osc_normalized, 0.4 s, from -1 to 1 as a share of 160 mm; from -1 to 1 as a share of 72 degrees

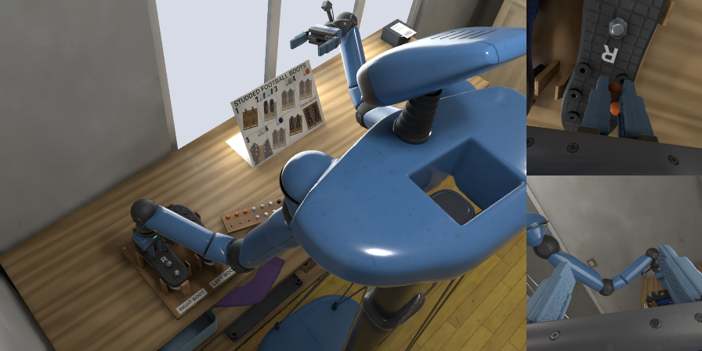R 565 -166 1445, -26 96 13, 93 29 -24, 94. L 470 476 960, 0 0 -100, -22 98 0, 15. Base. Camera -356 683 2388, 49 -38 -79, -57 -82 4

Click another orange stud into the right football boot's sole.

[0.000, 0.000, 0.000, 0.000, 0.000, 0.000, -1.00, 0.002, 0.056, -0.099, -0.004, 0.002, 0.017, 1.00, 0.000, 0.000, 0.000]
